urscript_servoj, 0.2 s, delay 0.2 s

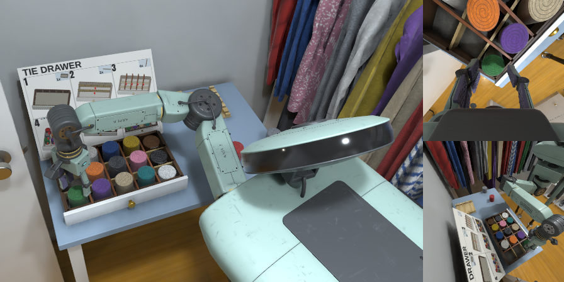R joints 23 110 -81 100 -69 95 -35, 647 246 103, 0 0 -100, -91 -42 0, 57. Torso joints 580. Base. Camera -74 469 1056, 49 -50 -72, -61 -78 12
servoj([0.4001, 1.9194, -1.4179, 1.7456, -1.1997, 1.6548, -0.6115])
rq_move(133)
set_torso([0.580])
set_base([0.000, 0.000, 0.0000])

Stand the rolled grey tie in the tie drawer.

servoj([0.6087, 1.9342, -1.3069, 1.8628, -1.1437, 1.7048, -0.6668])
rq_move(122)
